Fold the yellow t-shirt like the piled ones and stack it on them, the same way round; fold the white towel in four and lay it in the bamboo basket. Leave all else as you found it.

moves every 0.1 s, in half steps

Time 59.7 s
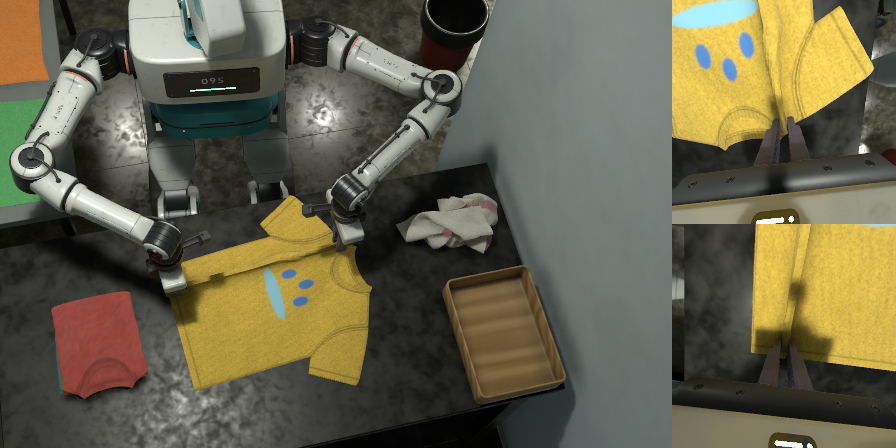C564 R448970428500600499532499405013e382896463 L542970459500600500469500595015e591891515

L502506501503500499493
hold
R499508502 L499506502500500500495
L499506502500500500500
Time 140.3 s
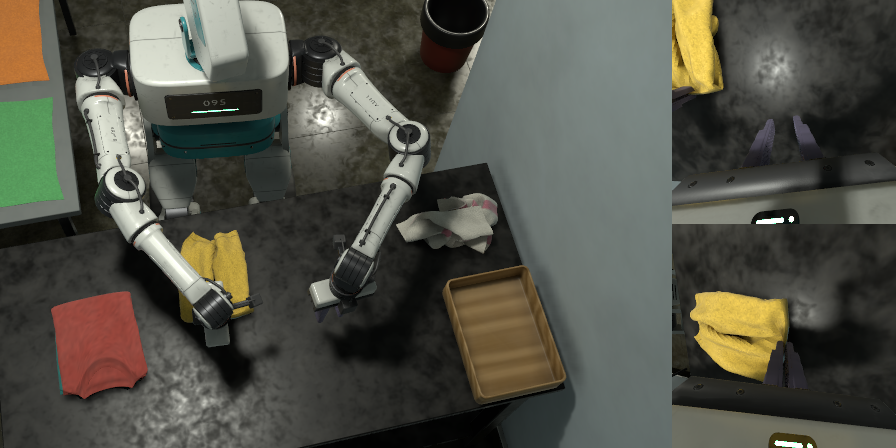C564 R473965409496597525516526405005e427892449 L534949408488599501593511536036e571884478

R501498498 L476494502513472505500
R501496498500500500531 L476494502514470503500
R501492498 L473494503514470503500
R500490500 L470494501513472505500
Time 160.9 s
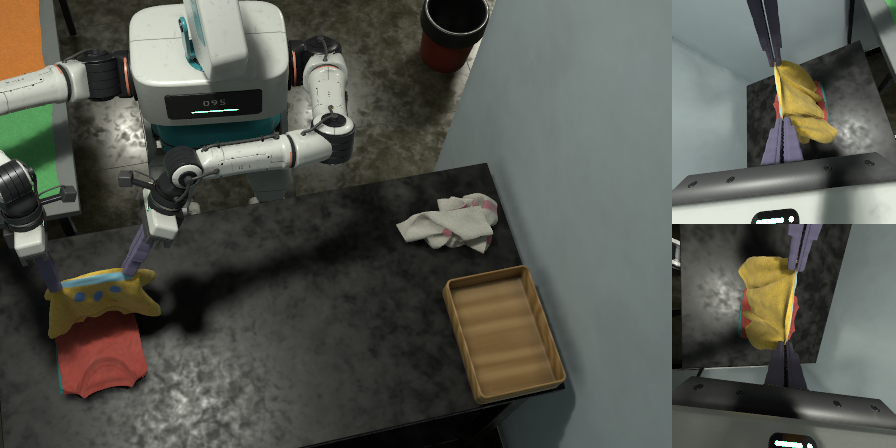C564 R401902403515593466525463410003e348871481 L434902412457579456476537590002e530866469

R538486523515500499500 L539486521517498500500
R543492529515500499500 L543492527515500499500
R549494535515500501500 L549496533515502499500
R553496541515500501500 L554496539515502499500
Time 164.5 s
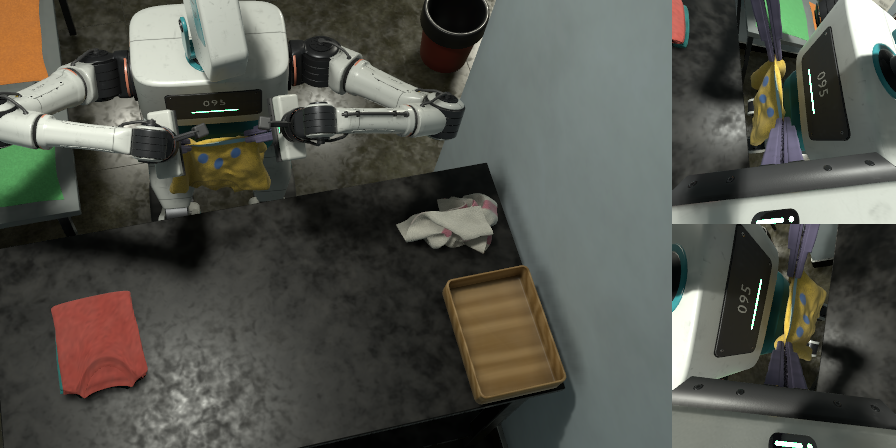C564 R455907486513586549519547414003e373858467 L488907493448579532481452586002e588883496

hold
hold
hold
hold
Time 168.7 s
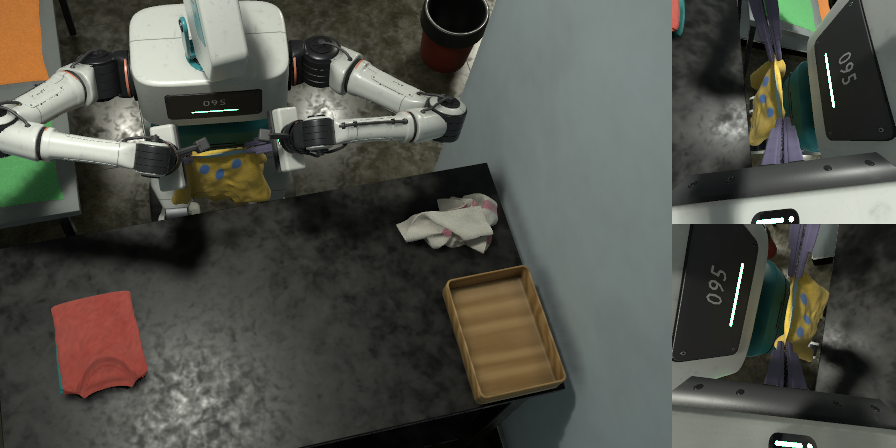C564 R455921486513585550520547414003e372863464 L488921494448579532481453586002e591888498

R502540490 L504540489
R504536482499500497500 L504536482
R506530468 L507530469498500499500
R508526456497502497500e505510491 L509524459496500499500
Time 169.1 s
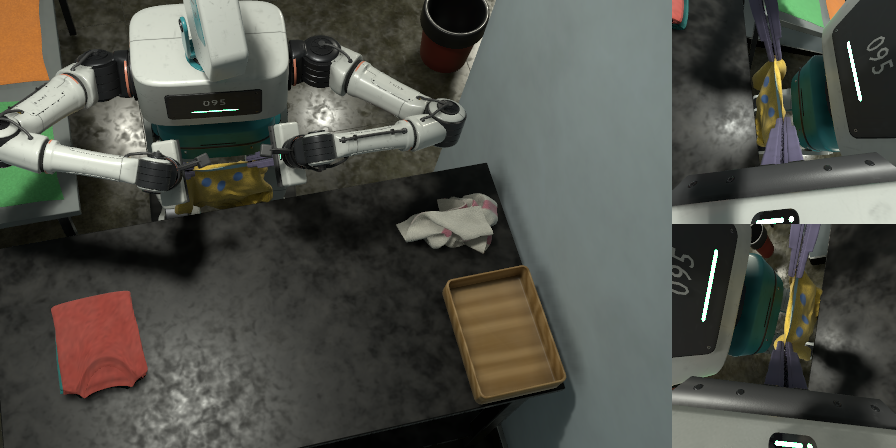C564 R456927482514585550520547414003e372867461 L489927489448579531481453586002e591892497

R511522453497502497500 L510522455496500499500
R510520455497502497500 L511522453496500499500
R509520452494502498500 L512520451496500499500
R510518450494500498500 L512518451494500498500
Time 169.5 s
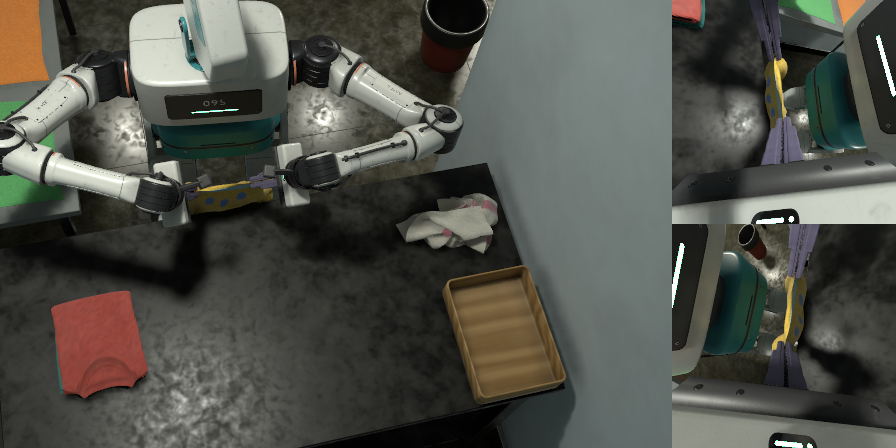C564 R458932471517586548520544413003e374870459 L491932479449580530481456588002e590895495

R512520451495500496500 L511520453494500498500e495500492
R511522453 L511522453496500499500
R509522452496502499500 L512522451496500499500
R509524452494502498500 L511524453496500499500
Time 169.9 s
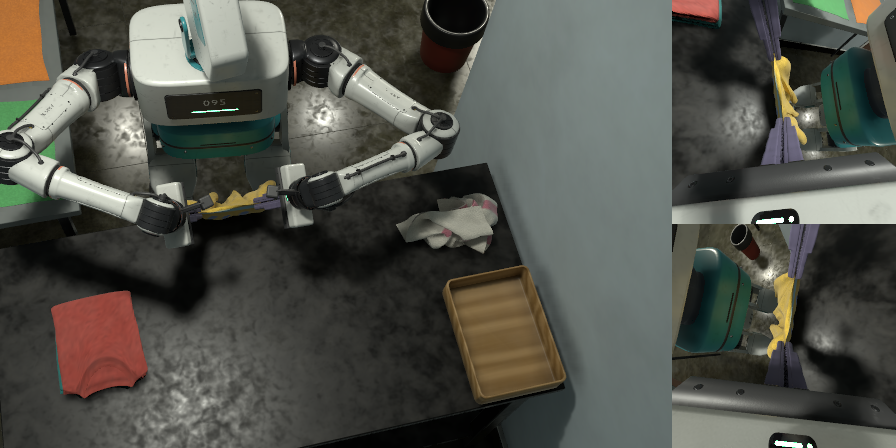C564 R461938459519587545520541411003e377873456 L494938467449582527481459589002e588896493

R511526453e516508491 L511526453494498498500
R510526455497500497500 L510526455494498498500
R510526455495500496500 L510526455
R510528455 L510528455496500499500
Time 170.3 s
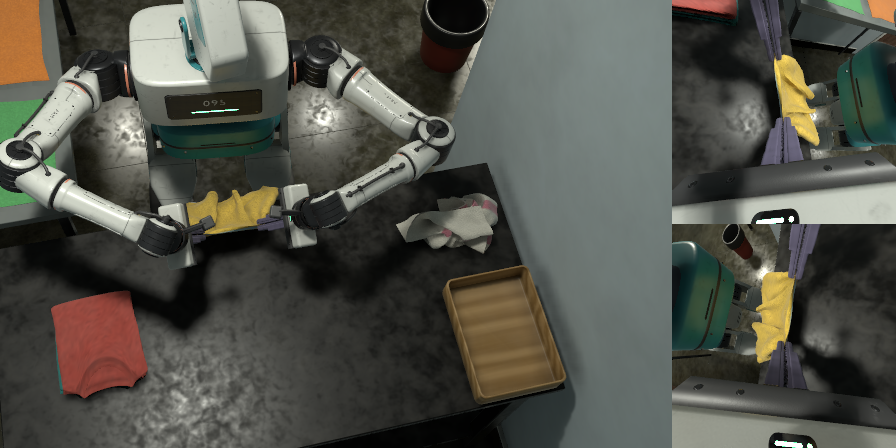C564 R463944449521588542521538410003e381876454 L496944457450583524480462590002e586899490

R510528457496502499500 L510530457494500498500
R509528459496502499500 L511528459e495504492
R508528460497502497500 L510528461496500500500e491502490
R508528460497502497500 L508528460
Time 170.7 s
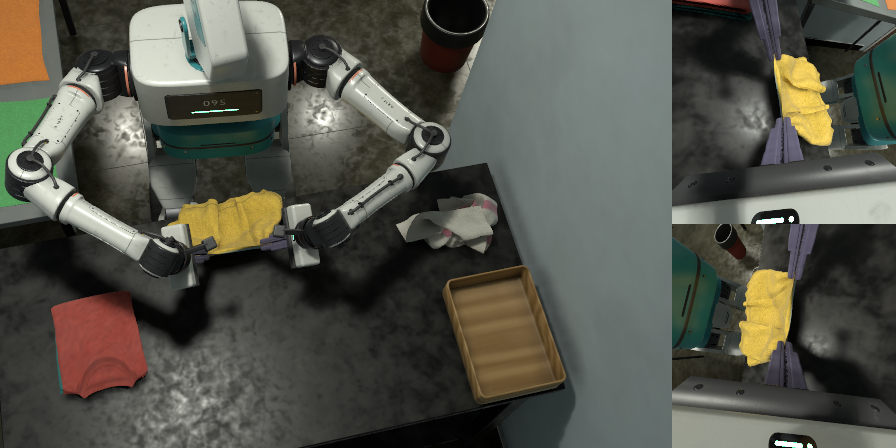C564 R465950440523588541521536409003e385880451 L498950448450584522480464591002e584900487

R508528462 L508530462498500499500
R507528464498500499500 L509528463
R509528465499500497500 L509526465
R508528467 L507526469498500499500
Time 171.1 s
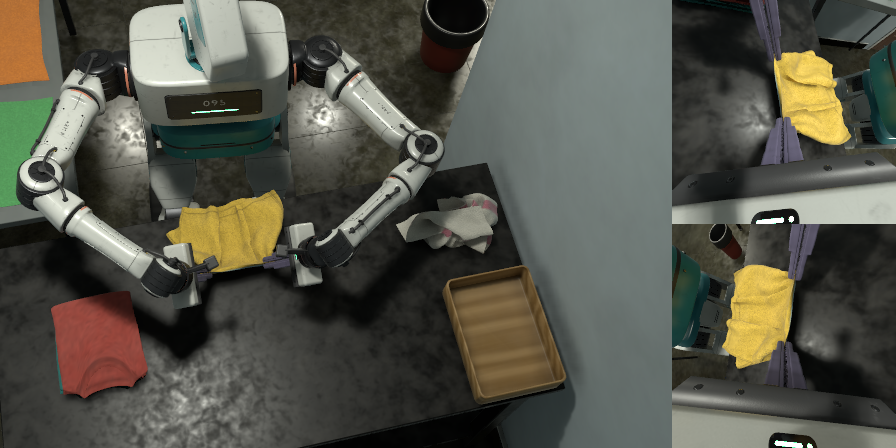C564 R467956433524588540521536409003e389885449 L500955440450584522480465591002e581903484

R506526468499502497500 L507528470
R506524472 L509526471
R505524474 L505524474
R505522474499500497500 L506522477
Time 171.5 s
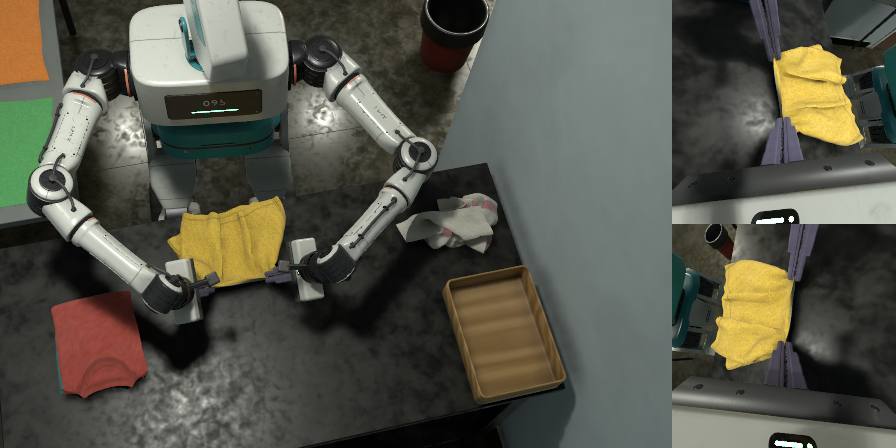C564 R468961427526588540521535409003e394889447 L501961434450584522481465592002e578906481

R504520478 L506520477
R504518482 L505518481
R502510488 L504512489
L501504496
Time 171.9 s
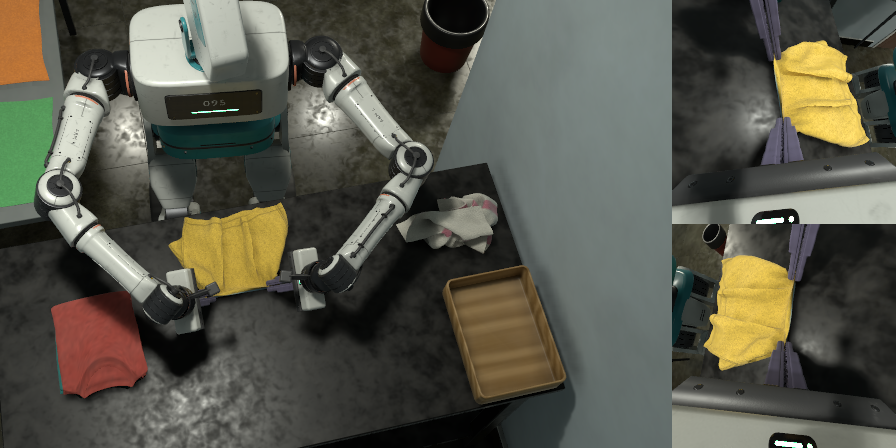C564 R469965423527588540521535409003e397892446 L502965430450584521480465592002e576907480

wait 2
R500500500
R501500498 L501500498
R502500490 L503500491
R504500482 L504500482
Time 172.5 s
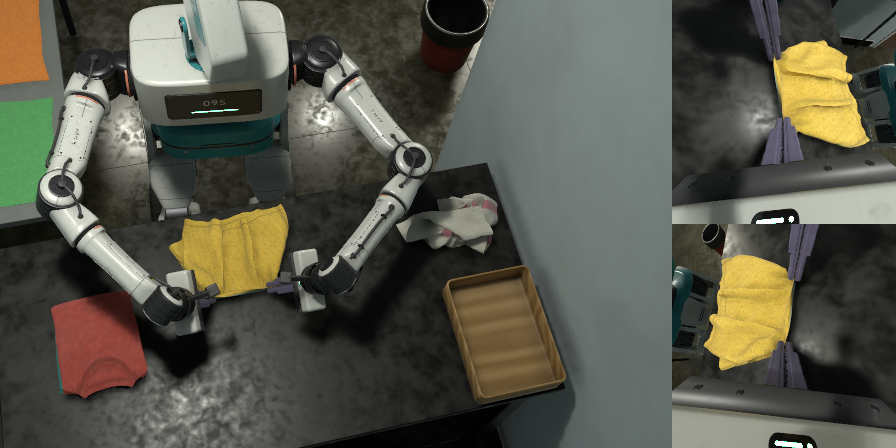C564 R469965421527588540521535409003e397893446 L503965429450584521480465592002e575907479

R507500470 L507500470
R508500462 L509500463
R508500460 L508500460e475492482
R507500464499500502515 L507500464498498499516e478488483
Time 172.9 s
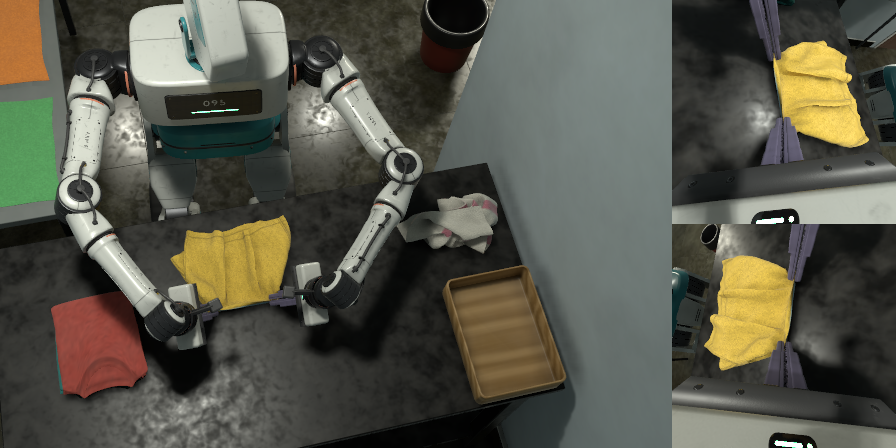C564 R471965413527588540521535409003e406895445 L504965421450584521480465592002e570907475

R505500476 L506498477e488492491
R502500490497500501531 L503496491498500499531e495498496
R500496496 L501496496
R501494496 L500496496
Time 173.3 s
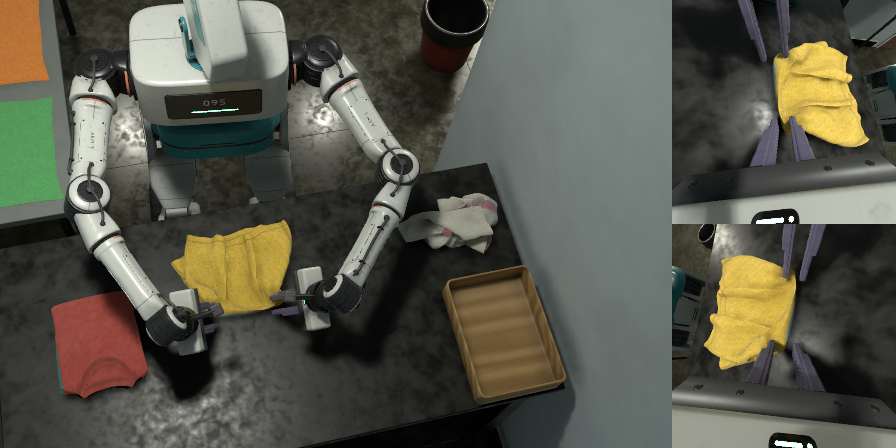C564 R471964411526588539521534408034e411896446 L505964419450584521480466592021e568906474

R501494496 L500494496
R501488496 L500488496
R498482499500502500500 L503482499500502500500
R496480500499506502500 L506478502498508499500
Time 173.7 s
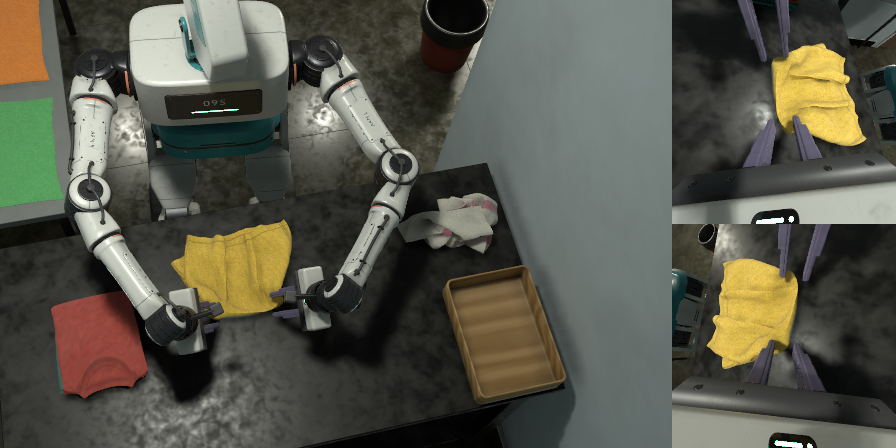C564 R471962410526588539521534408034e411895446 L505962418451584521481466592033e567905473

R491476501500516506500 L508476507493516497500
R492474505499524508500 L508476512491524497500
R491474512499526508500e457460506 L509476516489528496500
R490476515498528510500 L507476522489530496500
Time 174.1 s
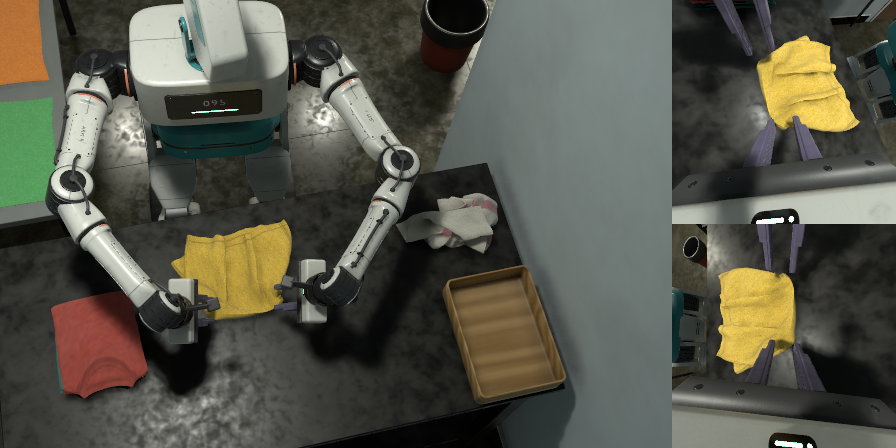C564 R469956412527590534504534406034e403888446 L507957420456587523495473596033e567902473

R490478522498528510500 L507476528489530496500
R488480526498526510500 L503480531491530497500
R490480528498526510500 L503482533491530497500
R490482533499526508500 L504482536489528496500
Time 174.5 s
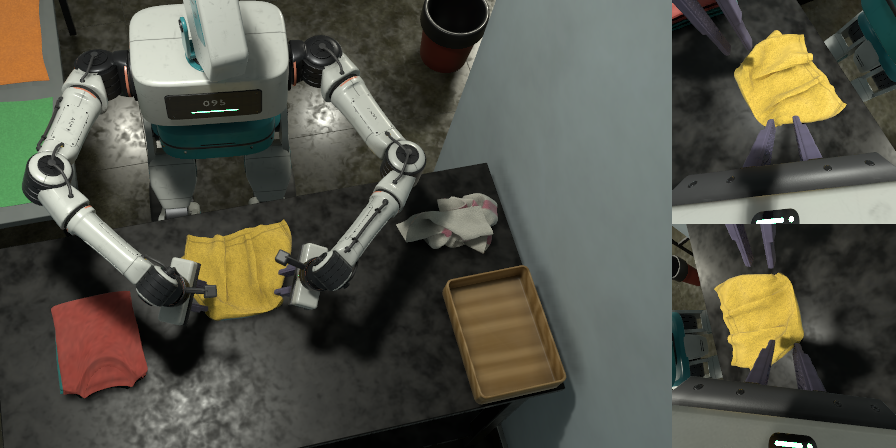C564 R467951418526593526479531407034e394880449 L508951428465591524520482596033e570899475

R489486536499526508500 L502486539489528496500e515482510
R488488538498528510500 L502488541491528497500
R490490539498528510500 L501490543491530497500
R490492539498526510500 L500492545491530497500
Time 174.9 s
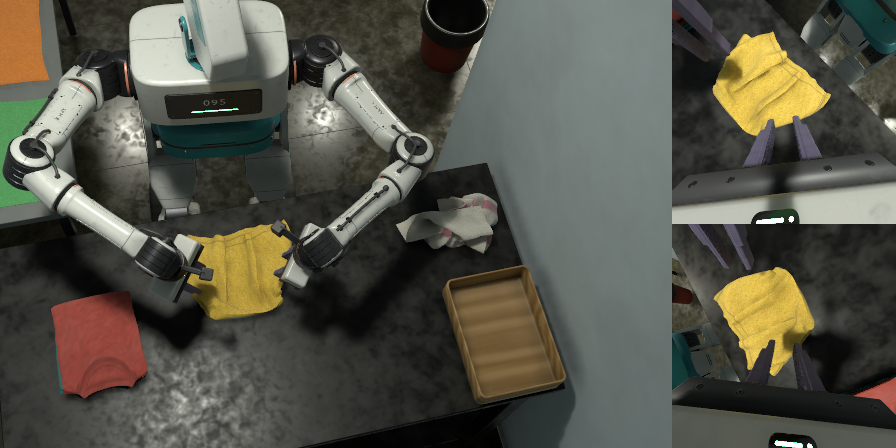C564 R465949427524595519458528414034e386872453 L509949437474594523540489591033e574896478

R489494541498526510500 L498494544491528497500
R488498543498526510500 L498498544491528497500
R490500543499526508500 L498500544491528497500
R491500541499528508500 L499500542489530496500
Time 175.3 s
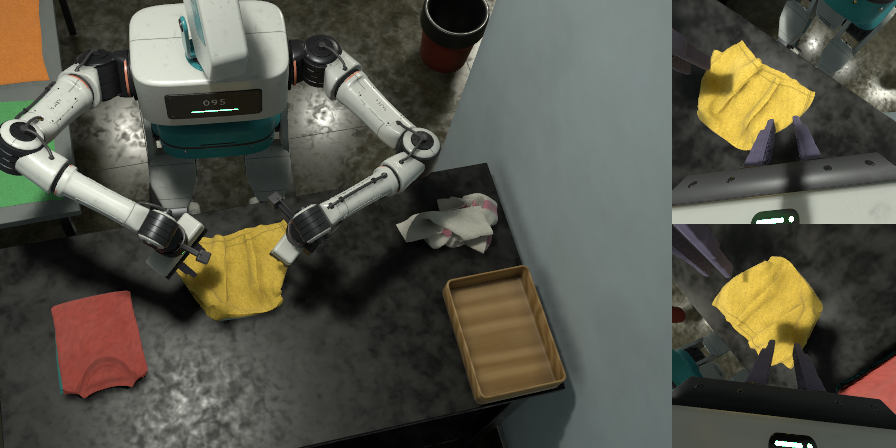C564 R462948436521597513439523424034e382865457 L508948447481596520559494581033e577896481

R489502541498528510500 L499502542489530496500e509488510
R489506541498526510500e505464521 L497506544491528497500
R491508541498526510500 L497508542491528497500
R492510540498526510500 L498512540491528497500
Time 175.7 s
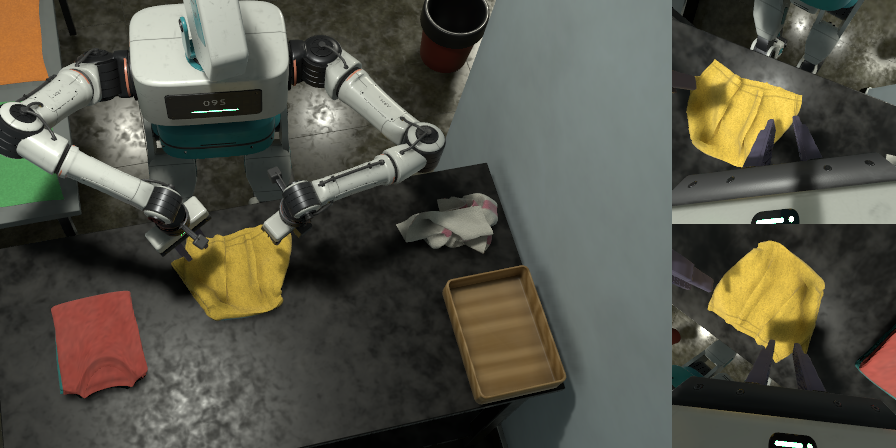C564 R460950445515599507423516438034e383858462 L508950456488598515575499566033e580894483

R491516537498526510500 L497514537491530497500
R492518533498528510500 L498518533491530497500
R493520531498528510500 L499520532491528497500
R493522530498526510500 L498522529491528497500
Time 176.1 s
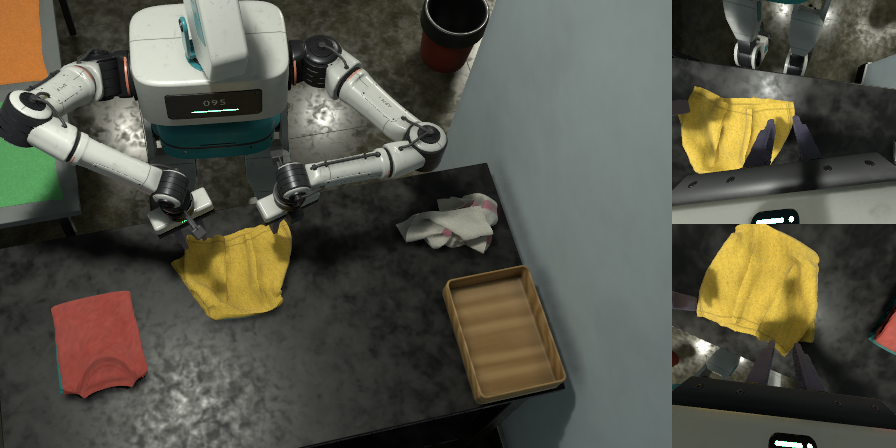C564 R458953452509599503412510453034e387852465 L507953463493599510587501549033e581896484

R493524525499526508500 L498524523489528496500
R494524521499526508500 L499526519489528496500
R494526515498526510500 L499526515491528497500
R496526511498526510500 L498526510491526497500
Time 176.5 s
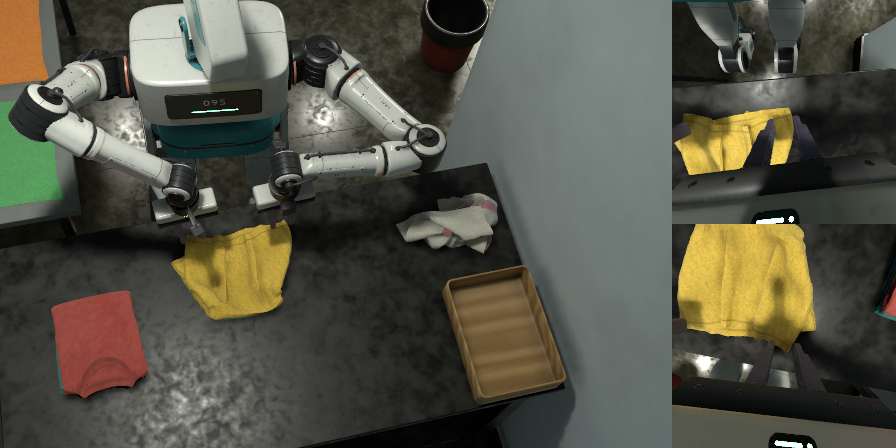C564 R457960457502600501403502474034e395848466 L507960468498600502596501527033e581898484

R497524507500518506500 L500524506494518498500
R498520506499508502500 L500520504498510499500
R499512502 L499512502
hold
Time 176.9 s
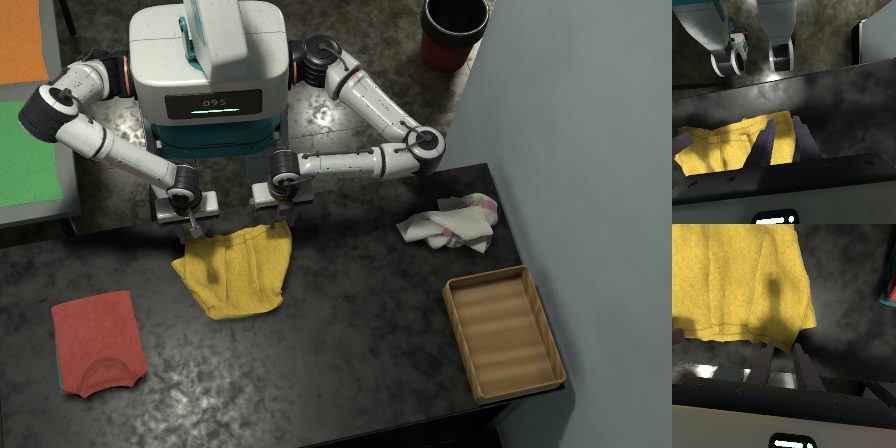C564 R457963457500600500402500480034e399848466 L507963469499600500598501520033e581900484

R500500500
hold
R500502500 L500502500
R504510501 L497510501
R506516502 L493516502
R507514503 L491516501
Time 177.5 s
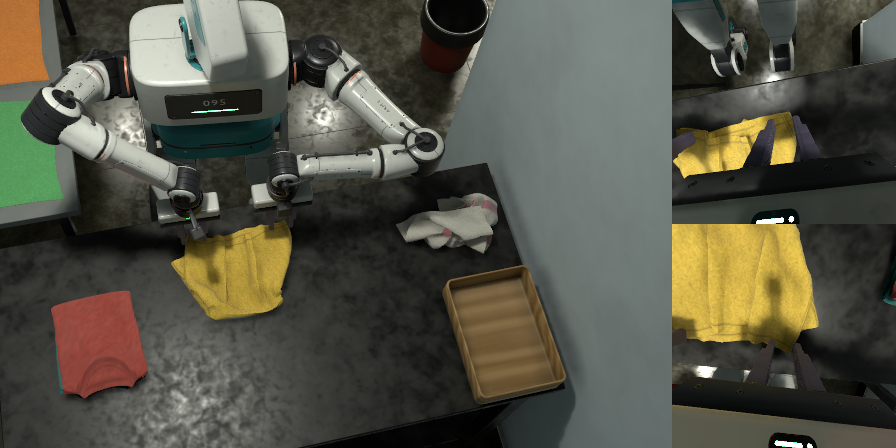C564 R457965458500600500402500480034e401849465 L507965469499600500598501520033e580901484

R506510500 L492514499498500499500
R504502500
R500500500
R500502500 L500500500500500500497
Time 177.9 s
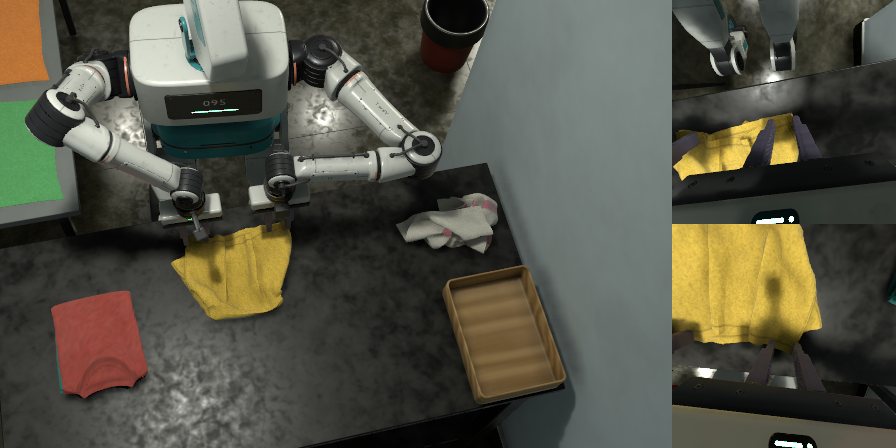C564 R458966458500600500402500480034e402849464 L505967469500600500598500520033e579902483

hold
R500502500 L500502500
R499502502 L500502500500500500508
R499504502500500500497 L500502500
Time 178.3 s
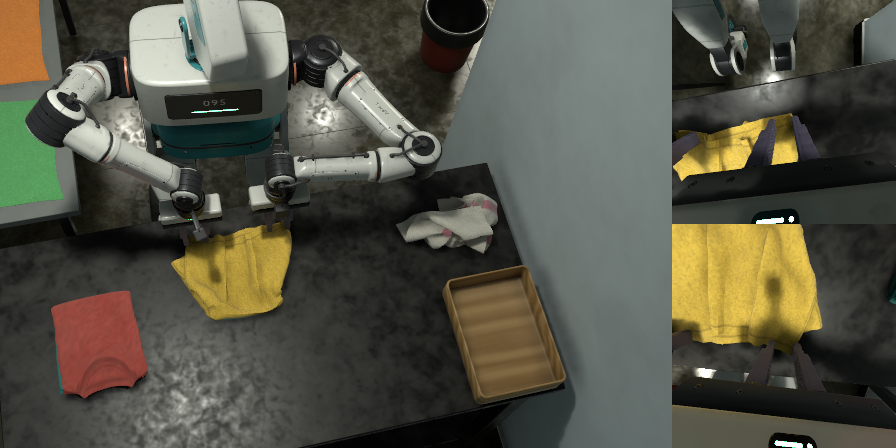C564 R458967458500600500402500480034e402849464 L505967469500600500598500520030e579902483

L500502500
R500502500 L500502500
R500502500500500500492 L500504500500500500495
R500504500
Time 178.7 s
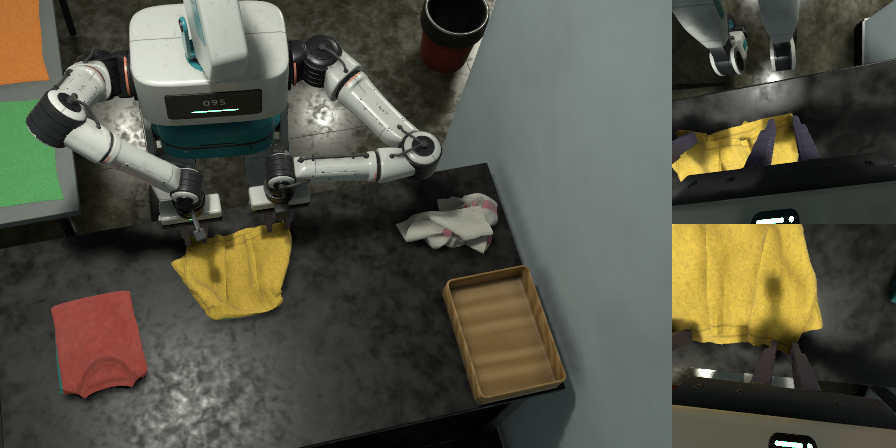C564 R458967458500600500402500480026e403849464 L505968469500600500598500520031e579902483

L500502500
L500504500
R500502500
L500502500
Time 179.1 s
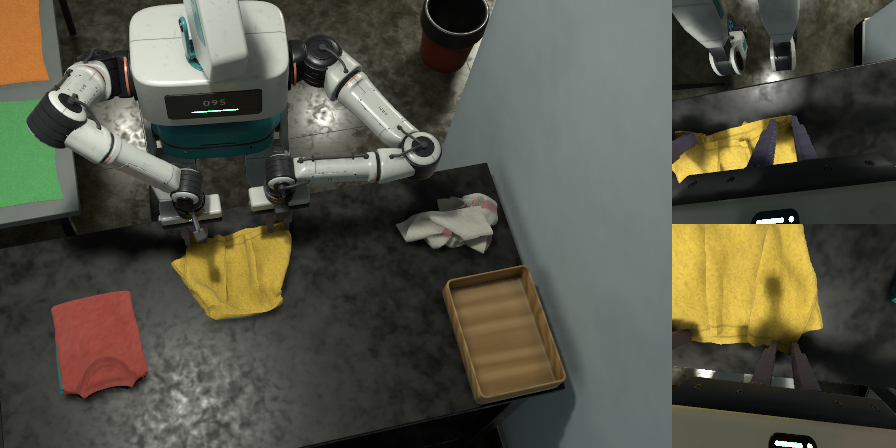C564 R458968458500600500402500480026e403850464 L505968469500600500598500520026e579902483

R500504500500500500497 L500502500500500500496
R500502500500500500497 L500504500
R500502500500500500497
R501502498500500500497
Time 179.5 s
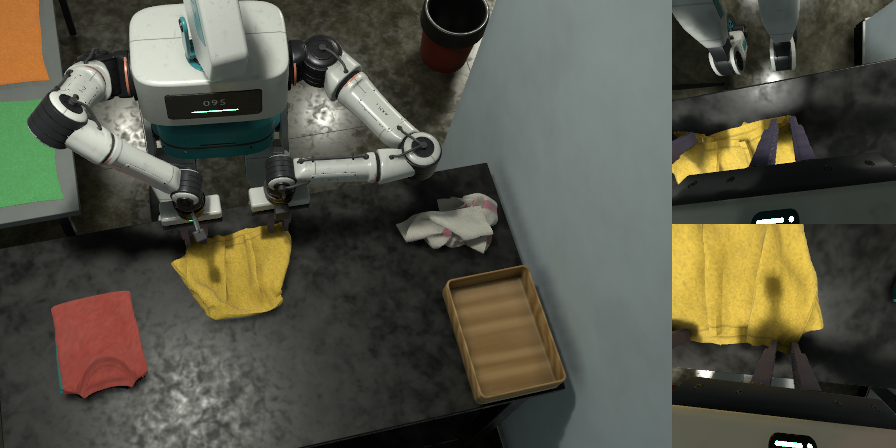C564 R458968458500600500402500480026e403850464 L505969469500600500598500520022e579903483

L500502500
R500502500
R500504500500500500494 L500504500500500500495
hold
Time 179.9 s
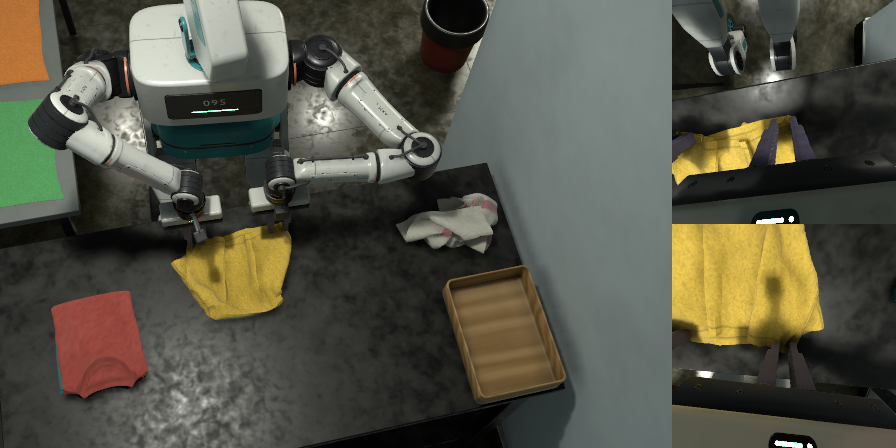C564 R458969458500600500402500480017e403850463 L505969469500600499598500520022e579903483

hold
R500502500 L500504500
R500504500
hold
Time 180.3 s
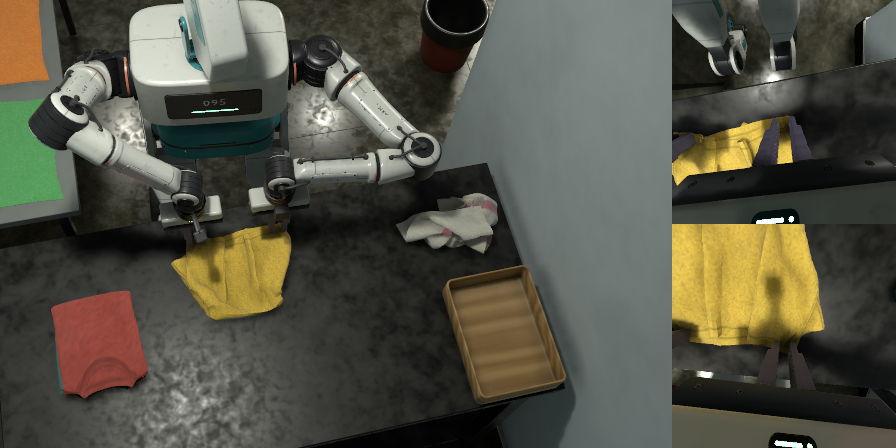C564 R458969458500600500402500480017e404850463 L505970469500600499598501520018e579903483

R498504499499500502496 L500504500500500500496
hold
hold
hold
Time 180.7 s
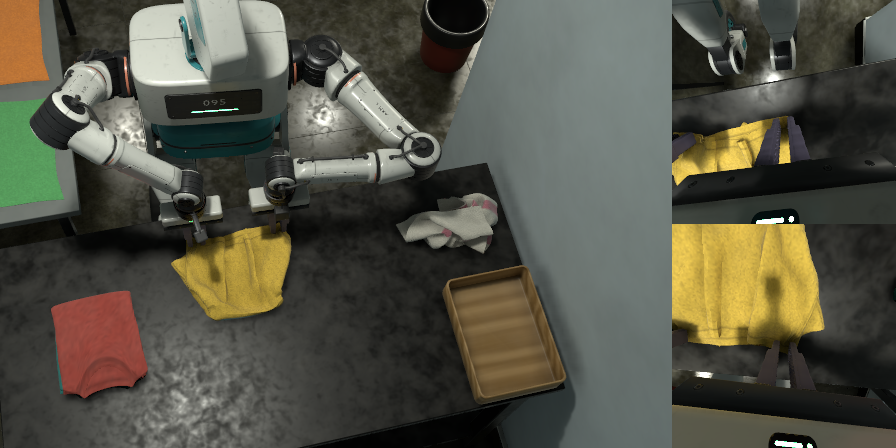C564 R458969458500600500402500480017e404850463 L505970469500600499598501520014e579903483

hold
hold
R497504501502500501493 L500504500502500501493
R497504501502500501493 L500504500502500501493
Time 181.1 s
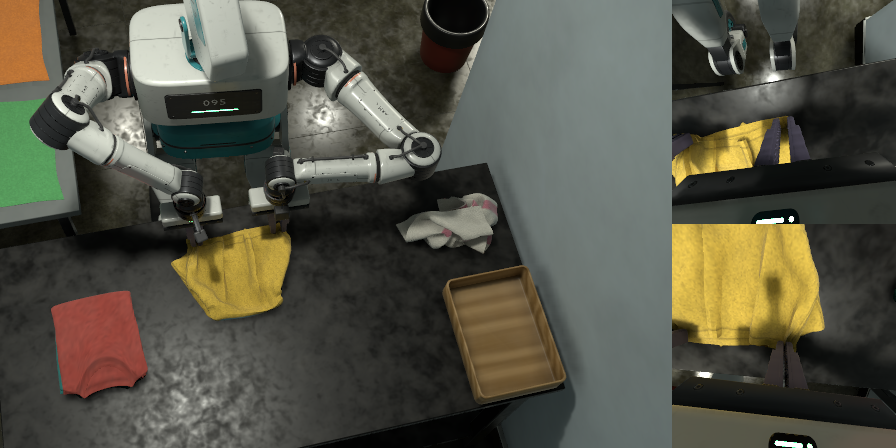C564 R458969458500600500402500480003e404850463 L505970469499600500598501520014e579903483

R498504499500500500495 L500504500500500500493
L500504500500500500495
hold
hold
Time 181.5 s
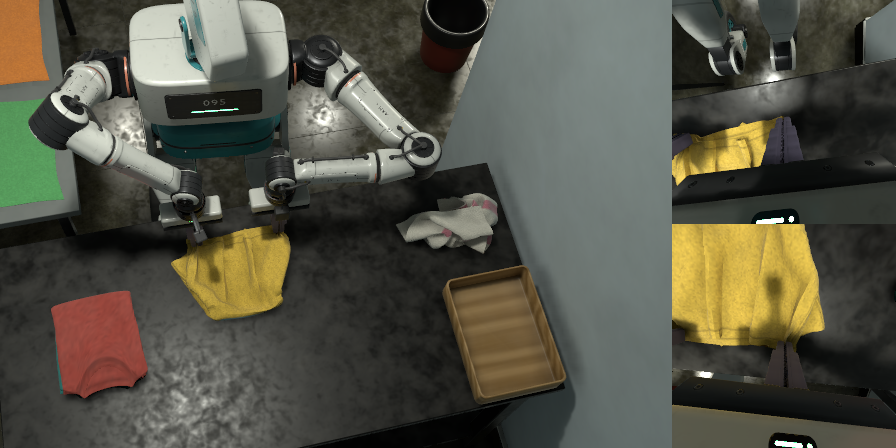C564 R458969458501600500402501480003e404850463 L505970469499600500598501520002e579903483

hold
hold
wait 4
R494488500501498503500 L504486501500498500500
R490472498501496503500 L508470501501496498500
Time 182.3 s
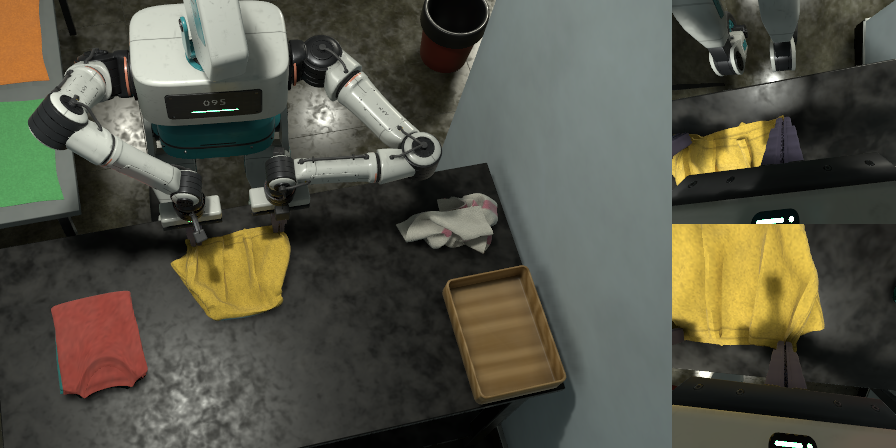C564 R458968458500600500402500479002e403850463 L506968469499600500598501521002e580903483

R491460497 L511460500
R491456497 L511454498
R490454492 L511452498
R490452492 L512450496
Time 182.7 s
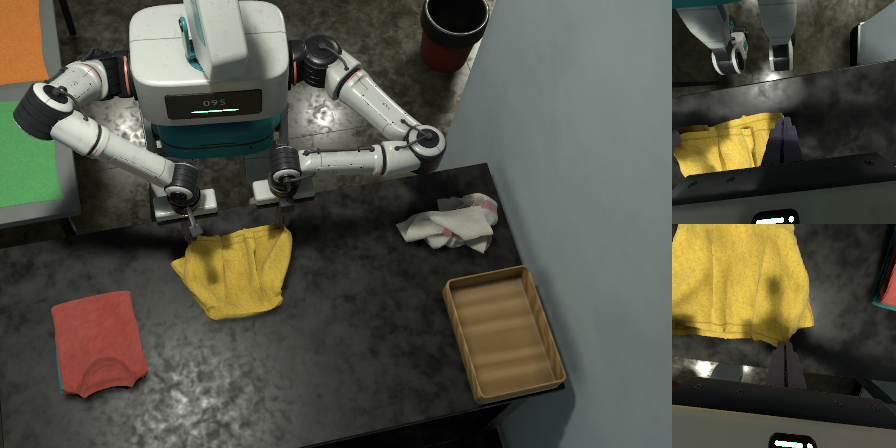C564 R455959457499600500402500478002e396847467 L508959468500600500598500522002e581898484

R490448488498500499500 L515450495498500499500
R488446485496498500500 L515448493496500499500
R491444484496498500500 L516444491496498499500
R492442480494498500500 L515442488494498498500
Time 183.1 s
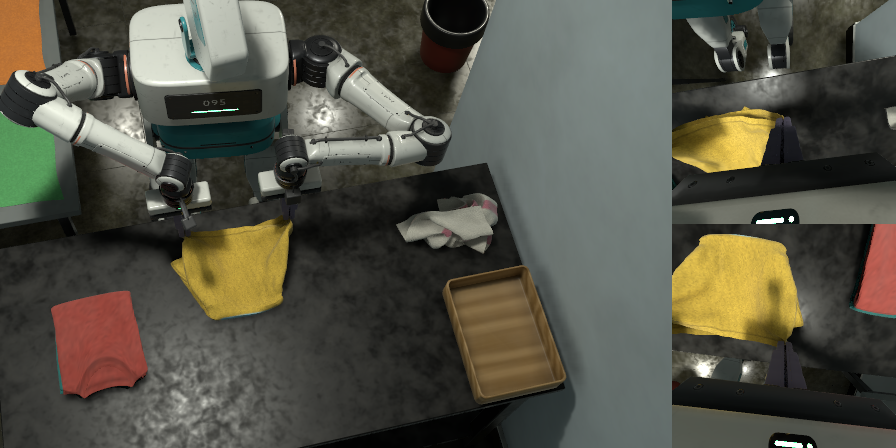C564 R453947454500600498403499477002e389844472 L511947467500600497597500523002e583892487

R493442478494500500500 L513442488494498498500
R495440479494500498500 L511440487493498497500e501462509
R498438478493498497500 L512438485493498497500e498456510
R501436479492498499500 L511434483493500497500e499448515
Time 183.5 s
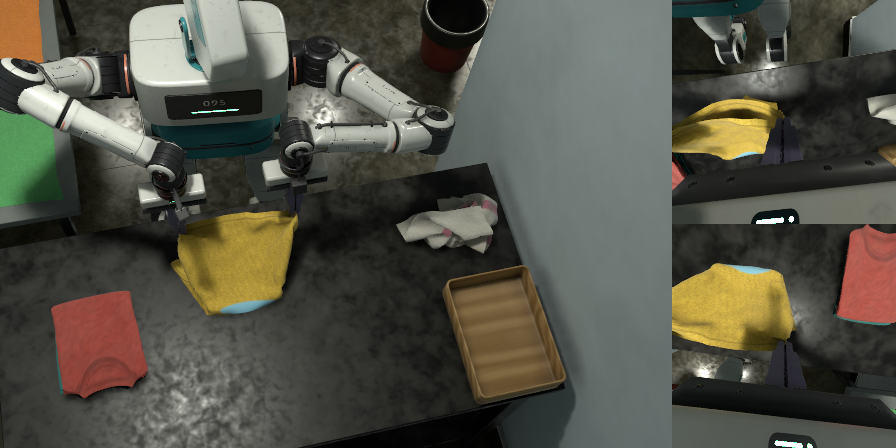C564 R452933449502600493403500477002e384842477 L514933464502600492597500524002e583884489

R504434478490498498500 L509434482492500499500e496444518
R502434477490498498500e486500510 L510434480490498498500e495444519
R503432475490500498500e487502506 L510432478489498496500e492446521
R504432472488500498500 L509432476487498495500e490446522
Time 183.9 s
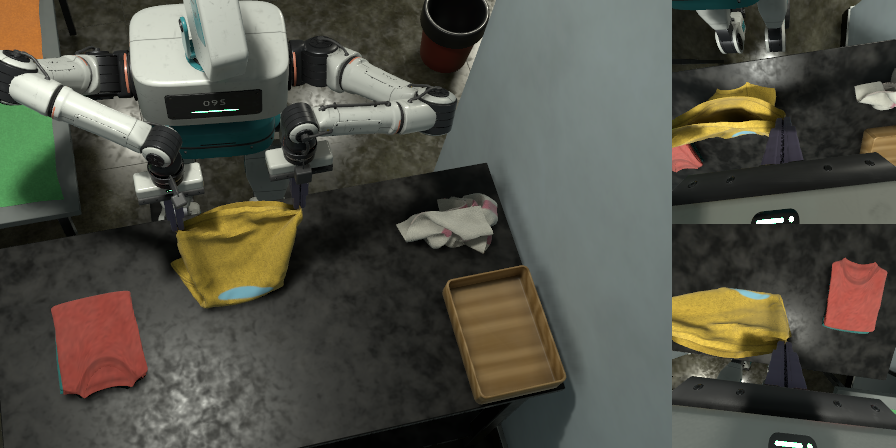C564 R453920445503599486403499476002e381840480 L516920460503599486597500524002e582872493

R509432471486498497500 L509432476487498495500e490450522
R509432469486498497500 L510432474486500497500e489452524
R511434466484498496500 L509432469484498496500e490458522
R512434462482498496500 L510434467482498496500e488460521
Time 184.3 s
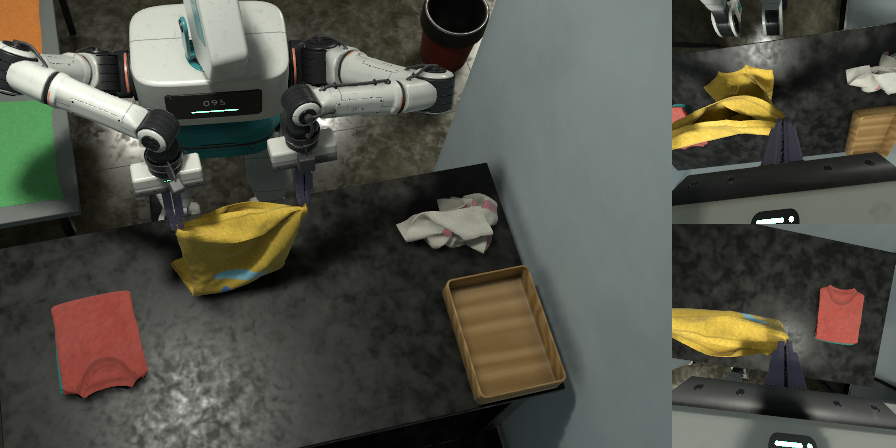C564 R455903437506597475403499475002e382838483 L518903454507596475597500526002e580861498

R511432459481498495500 L511432466481498495500e485458522
R513432458481498495500 L512432462479496494500e485466518
R515434454479498494500 L513434460479496494500e486470516
R517436449477496494500 L513436458477498494500e485466522
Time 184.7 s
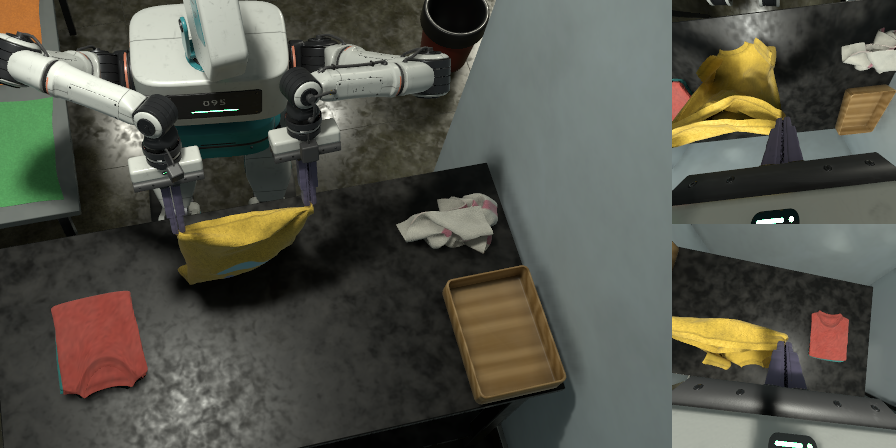C564 R458888427510592461404499473002e384835486 L521888445511591461596500528002e576854502

R517438449478496492500 L514438456477498494500e486470520
R517442449478496492500 L517442455478496492500e486480510
R518448445477496494500 L516448451478496492500e489488502
R519452443477498494500 L514452450477496494500e489490500
